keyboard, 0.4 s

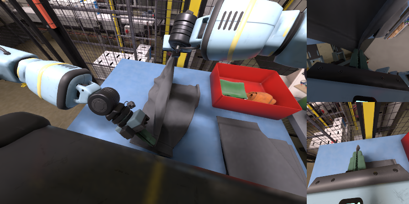R 102 259 494, 8 64 76, 99 3 -13, 3. L -8 381 99, 66 64 -40, 71 -70 4, 3. Base. Head 14 54. Camera 503, 0 81 58, 100 0 0

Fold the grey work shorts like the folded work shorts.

R> x2 B 0 -40 0.1
